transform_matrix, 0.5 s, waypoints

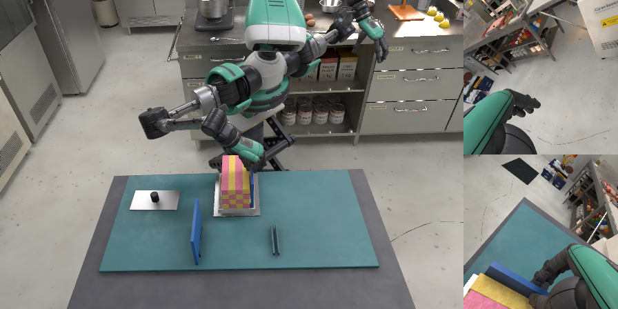R 402 -389 141, -2 2 -100, 71 71 0, 3, tips 15 37 124, 23 54 126, 7 56 125, -10 42 56, -22 42 51. L 337 312 249, 0 0 -100, -100 0 0, 96, tips 15 12 123, 21 -106 124, 4 -106 125, -13 -107 122, -28 -104 102. Base. Camera 1005 -956 933, -58 47 -66, 66 75 -5
right matrix: -0.706 0.708 -0.024 0.402 0.708 0.706 0.024 -0.389 0.034 0.000 -0.999 0.141; gripper: 0.003; thumb: 0.015 0.037 0.124; index: 0.023 0.054 0.126; middle: 0.007 0.056 0.125; ring: -0.010 0.042 0.056; little: -0.022 0.042 0.051
left matrix: 0.000 -1.000 -0.001 0.337 -1.000 0.000 0.000 0.312 0.000 0.001 -1.000 0.249; gripper: 0.096; thumb: 0.015 0.012 0.123; index: 0.021 -0.106 0.124; middle: 0.004 -0.106 0.125; ring: -0.013 -0.107 0.122; little: -0.028 -0.104 0.102
base: 0.000 0.000 0.000

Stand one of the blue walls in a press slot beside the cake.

right matrix: -0.706 0.708 -0.021 0.401 0.707 0.707 0.028 -0.388 0.035 0.005 -0.999 0.137; gripper: 0.000; thumb: 0.014 0.037 0.124; index: 0.023 0.053 0.126; middle: 0.007 0.055 0.125; ring: -0.010 0.043 0.056; little: -0.021 0.041 0.052
left matrix: 0.000 -1.000 0.000 0.337 -1.000 0.000 0.000 0.312 0.000 0.000 -1.000 0.249
